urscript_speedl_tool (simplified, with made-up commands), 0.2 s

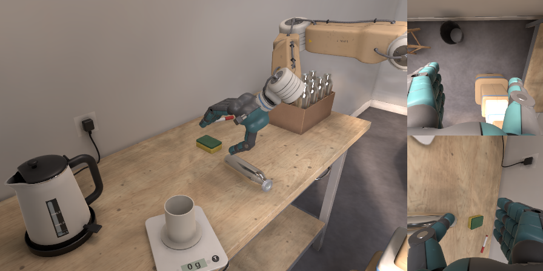R 59 442 817, -60 72 35, -57 -69 45, 99, tips 0 -64 181, 43 61 184, 14 61 184, -14 61 184, -43 61 184. L 454 563 -14, 0 100 0, -70 0 71, 156, tips 0 97 180, 43 -93 183, 14 -93 183, -14 -93 183, -43 -93 183. Camera 1513, -1 48 88, 100 2 0

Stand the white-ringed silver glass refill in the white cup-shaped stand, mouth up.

right: speedl(in_tool([-0.003, -0.049, -0.006, 0.34, -0.02, -0.63]), a=5)
right: rq_move(92)
right: set_thumb([0.000, 0.000, 0.000])
right: set_index([0.000, 0.000, 0.000])
right: set_middle([0.000, 0.000, 0.000])
right: set_ring([0.000, 0.000, 0.000])
right: set_little([0.000, 0.000, 0.000])
left: speedl(in_tool([0.000, 0.000, 0.000, 0.00, 0.00, 0.00]), a=5)
left: rq_move(0)
left: set_thumb([0.000, 0.000, 0.000])
left: set_index([0.000, 0.000, 0.000])
left: set_middle([0.000, 0.000, 0.000])
left: set_ring([0.000, 0.000, 0.000])
left: set_little([0.000, 0.000, 0.000])
